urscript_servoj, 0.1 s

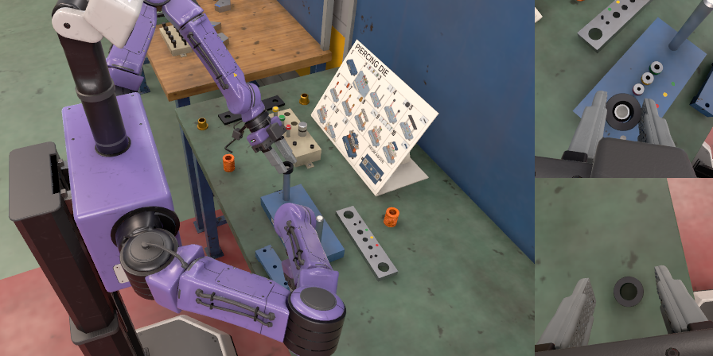R joints 94 48 63 123 -67 -126 30, 388 -265 63, 4 -56 -83, -100 -6 0, 60. L joints 147 32 20 131 -62 -1 -1, 457 94 169, 37 -55 -75, -83 -55 0, 34. Torso joints 811. Base. Camera 92 -775 1077, 24 66 -71, 94 -34 -1
servoj([1.6321, 0.8305, 1.0938, 2.1517, -1.1626, -2.2060, 0.5213]) # right
rq_move(93) # right
servoj([2.5726, 0.5641, 0.3462, 2.2846, -1.0803, -0.0256, -0.0094]) # left
rq_move(162) # left
set_torso([0.811])
set_base([0.000, 0.000, 0.0000])

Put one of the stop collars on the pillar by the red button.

servoj([1.6327, 0.8295, 1.0936, 2.1518, -1.1617, -2.2064, 0.5227]) # right
servoj([2.5524, 0.5218, 0.3232, 2.2790, -1.0931, 0.0315, -0.0210]) # left
rq_move(189) # left
set_base([0.000, 0.000, 0.0006])
